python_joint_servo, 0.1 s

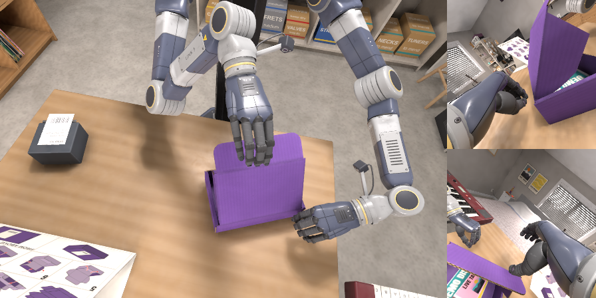R joints 5 54 -38 112 5 -97 32, 537 -26 1059, 43 8 -90, 89 16 44, 75, tips 15 2 124, 21 92 126, 4 92 125, -12 93 121, -27 90 109. L joints 23 67 -67 25 127 -78 -91, 633 117 834, 0 -48 -87, -22 85 -47, 0, tips 15 -44 123, 22 -53 126, 4 -50 125, -13 -51 122, -28 -53 109. Torso joints 516. Base. Camera 786 -120 1475, -50 6 -86, 3 100 5
right.servo_j([0.079, 0.945, -0.667, 1.946, 0.093, -1.695, 0.554])
right.gripper.move(0.075)
right.move_thumb(0.015, 0.002, 0.124)
right.move_index(0.021, 0.092, 0.126)
right.move_middle(0.004, 0.092, 0.125)
right.move_ring(-0.012, 0.093, 0.121)
right.move_little(-0.027, 0.090, 0.109)
left.servo_j([0.403, 1.173, -1.171, 0.431, 2.221, -1.355, -1.580])
left.gripper.move(0.000)
left.move_thumb(0.015, -0.044, 0.123)
left.move_index(0.022, -0.053, 0.126)
left.move_middle(0.004, -0.050, 0.125)
left.move_ring(-0.013, -0.051, 0.122)
left.move_little(-0.028, -0.053, 0.109)
torso.move(0.516)
base.move(0.000, 0.000, 0.000)

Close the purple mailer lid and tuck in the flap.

right.servo_j([0.085, 0.937, -0.669, 1.954, 0.089, -1.686, 0.554])
right.move_middle(0.004, 0.092, 0.126)
right.move_ring(-0.012, 0.092, 0.121)
right.move_little(-0.027, 0.093, 0.107)
left.servo_j([0.280, 1.177, -1.137, 0.307, 2.222, -1.343, -1.614])
left.move_thumb(0.015, -0.045, 0.122)
left.move_index(0.021, -0.050, 0.125)
left.move_middle(0.004, -0.049, 0.125)
left.move_little(-0.027, -0.053, 0.109)
